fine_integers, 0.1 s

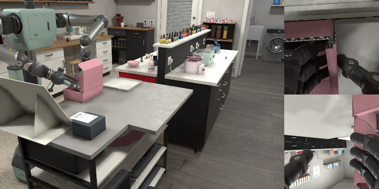R 595 -214 143, 49 70 -53, -82 58 1, 55, tips 0 -37 145, 23 35 147, 0 36 146, -23 35 147. L 478 64 40, 15 -2 -99, 14 99 0, 4, tips 0 14 145, 23 -10 147, 0 -7 146, -23 -4 145. Base. Camera 1508 -1205 588, -41 84 -36, 90 44 1
59548,-21401,14279,-9949,19384,5715,5515,0,-3722,14509,2303,3547,14660,0,3563,14636,-2303,3532,14683,47788,6400,4021,2123,29846,-206,365,0,1444,14470,2303,-1026,14692,0,-691,14558,-2303,-374,14460,0,0,0

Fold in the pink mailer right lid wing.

59528,-21855,14430,-9413,19583,5368,5582,0,-3821,14483,2303,3527,14630,0,3559,14602,-2303,3538,14649,47729,6495,2788,2177,29881,-146,0,0,-666,13469,2303,381,14092,0,477,14076,-2303,531,14022,10,14,-2
